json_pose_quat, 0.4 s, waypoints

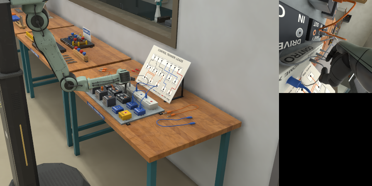R 681 52 116, 86 33 -38, -37 93 -4, 13, tips 22 34 129, 23 79 130, 8 52 89, -13 48 80. Base. Camera -429 -1843 1078, 48 76 -44, 85 -53 1
{"arm": {"position": [0.681, 0.052, 0.116], "rotation": [0.549, -0.170, 0.813, 0.089], "gripper": 0.013, "thumb": [0.022, 0.034, 0.129], "index": [0.023, 0.079, 0.130], "middle": [0.008, 0.052, 0.089], "ring": [-0.013, 0.048, 0.080]}, "base": [0.000, 0.000, 0.000]}

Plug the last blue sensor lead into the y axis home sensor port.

{"arm": {"position": [0.644, 0.038, 0.206], "rotation": [0.550, -0.170, 0.813, 0.090]}}
